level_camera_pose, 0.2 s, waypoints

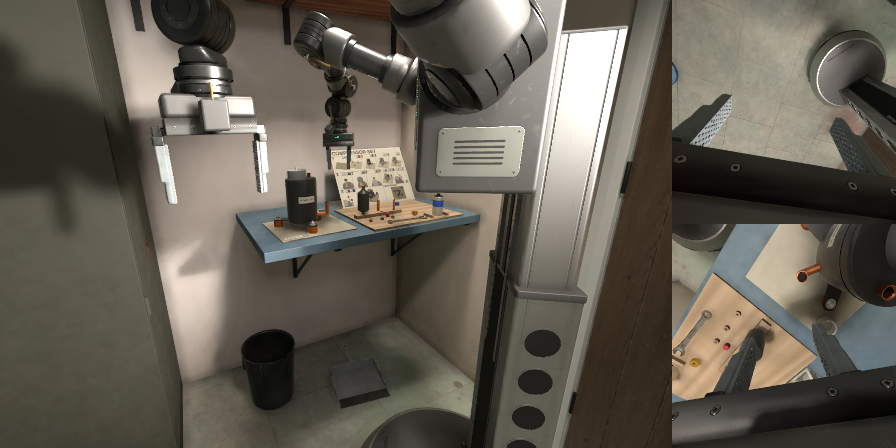R 8 127 1198, -1 100 0, -99 -1 17, 61. L -165 73 434, 0 100 1, 86 0 51, 110. Base. Camera 356, -1 28 96, 100 3 0
R502532549499600500401499517061 L459518358500600501586500551110 B500500500

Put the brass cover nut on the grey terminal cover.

R516538553500600500404500529058 L459518359
